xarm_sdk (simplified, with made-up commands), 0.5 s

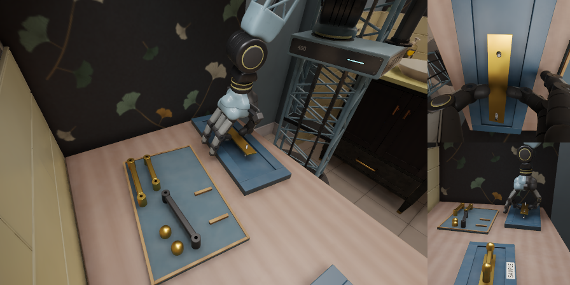R 600 -1 44, -7 -5 -100, 95 -30 -5, 29, tips 0 -28 158, 30 94 176, 0 24 160, -30 94 177. Base. Camera 1058 355 461, -56 -55 -61, -73 68 5
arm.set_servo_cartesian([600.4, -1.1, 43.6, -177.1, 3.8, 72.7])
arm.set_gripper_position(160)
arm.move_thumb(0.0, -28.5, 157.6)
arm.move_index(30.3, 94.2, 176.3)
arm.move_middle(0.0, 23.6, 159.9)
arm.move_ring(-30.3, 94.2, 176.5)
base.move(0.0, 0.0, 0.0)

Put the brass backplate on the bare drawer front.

arm.set_servo_cartesian([600.3, -1.5, 28.0, -181.7, 4.1, 72.3])
arm.set_gripper_position(77)
arm.move_thumb(0.0, -20.8, 153.1)
arm.move_index(30.3, 94.7, 176.2)
arm.move_middle(0.0, 13.6, 155.9)
arm.move_ring(-30.3, 94.1, 176.6)
base.move(0.2, 0.0, 0.0)
